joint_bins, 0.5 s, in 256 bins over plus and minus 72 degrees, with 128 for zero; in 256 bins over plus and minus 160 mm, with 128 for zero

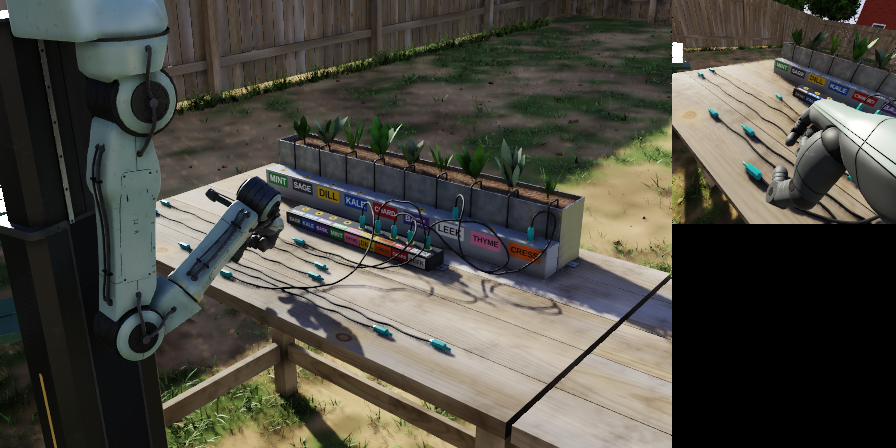R joints -74 -14 139 36 -92 -5, 10 343 61, -44 -2 -90, -15 99 5, 22, tips 22 27 129, 22 85 130, 8 52 89, -14 48 80. Torso joints 640. Base. Camera 981 -863 760, -48 79 -38, 86 51 -3

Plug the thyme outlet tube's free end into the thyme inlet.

128 123 125 131 132 129 49 128 128 128 128 128 128 128 128 128 128 128 128 128 128 128 128
